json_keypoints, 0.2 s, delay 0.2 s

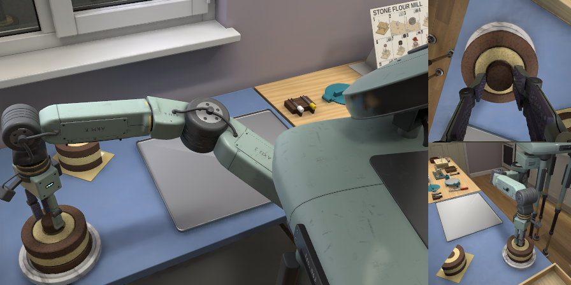R 412 606 141, 0 0 -100, 73 68 0, 43. Base. Camera -283 361 872, 77 -14 -62, -16 -99 2
{"arm": {"points": [411.3, 606.0, 261.3, 388.4, 584.5, 141.2, 434.8, 627.5, 141.3]}, "base": [0.0, 0.0, 0.000]}

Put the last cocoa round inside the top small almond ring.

{"arm": {"points": [411.7, 605.9, 242.9, 389.0, 584.6, 122.9, 435.0, 627.3, 123.0]}, "base": [-0.1, 0.0, 0.000]}
